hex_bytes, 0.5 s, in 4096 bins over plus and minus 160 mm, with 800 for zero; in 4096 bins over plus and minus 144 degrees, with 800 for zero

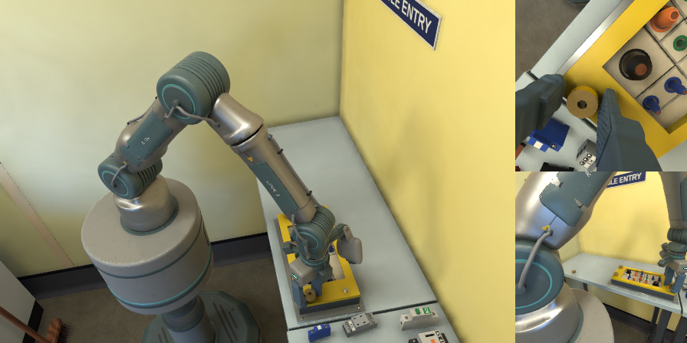R 46 913 545, 0 100 0, 80 0 60, 38. Base. Camera 973, -7 67 74, 99 11 0

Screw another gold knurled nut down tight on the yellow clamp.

8CB7817F87FF7FD473934800800800
